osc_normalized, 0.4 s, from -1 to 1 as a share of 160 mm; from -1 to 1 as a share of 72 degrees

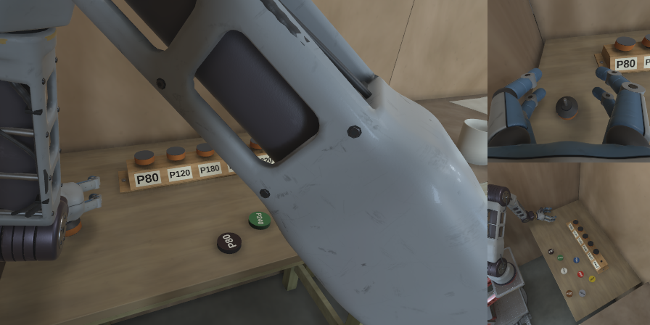R 810 328 86, 91 -1 -41, -3 -100 -5, 82, tips 19 -49 147, 18 49 147, -18 48 147, -18 -48 147. Camera 223 207 465, 79 -35 -50, -38 -92 6

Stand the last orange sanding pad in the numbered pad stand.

[-0.008, 0.036, -0.022, -0.023, -0.007, 0.014, -0.30, 0.000, 0.000, 0.000, 0.000, 0.000, 0.000, 0.000, 0.000, 0.000, 0.000, 0.000, 0.000]
